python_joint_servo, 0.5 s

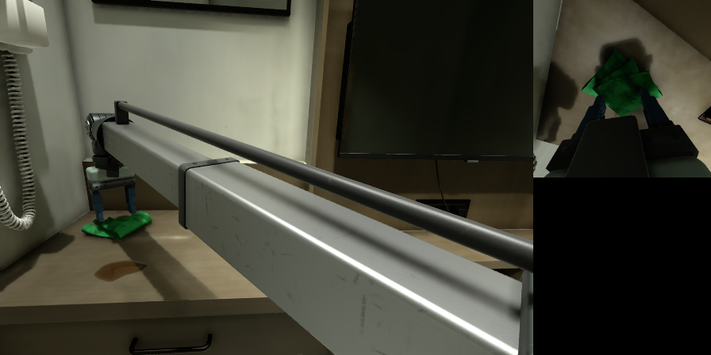R joints 5 96 270 321 0 -96 0, 1131 -97 895, 0 0 -100, -9 -100 0, 64. Camera 435 139 1172, 61 -75 -26, -77 -64 3
arm.servo_j([0.089, 1.674, 0.270, 0.321, -0.003, -1.674, 0.001])
arm.gripper.move(0.064)

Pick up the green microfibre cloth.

arm.servo_j([0.090, 1.667, 0.270, 0.321, -0.002, -1.667, 0.000])
